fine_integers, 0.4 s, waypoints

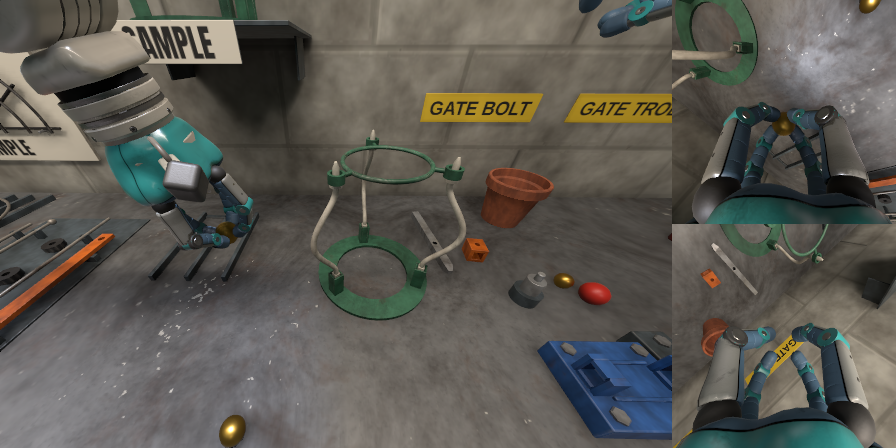R 473 -241 367, 48 43 -76, 80 15 59, 29, tips 0 -22 123, 21 0 123, 0 21 123, -21 0 123. L 365 146 161, 17 -19 -97, -99 -3 -17, 17, tips 0 14 121, 15 0 121, 0 -16 123, -15 0 122. Base. Head 3 37. Camera 163 4 330, 80 4 -60, 5 -100 0
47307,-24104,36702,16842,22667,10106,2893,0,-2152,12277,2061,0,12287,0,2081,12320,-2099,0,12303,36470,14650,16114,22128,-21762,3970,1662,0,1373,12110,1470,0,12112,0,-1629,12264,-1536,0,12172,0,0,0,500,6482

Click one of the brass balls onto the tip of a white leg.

47289,-24107,36711,16839,22668,10109,2924,0,-2087,12255,2093,0,12299,0,2052,12272,-2053,0,12301,39707,6212,26972,21932,-21922,3920,207,0,-2021,9018,-2830,-100,7212,0,2971,6564,2964,-100,6872,-7,0,0,504,6481
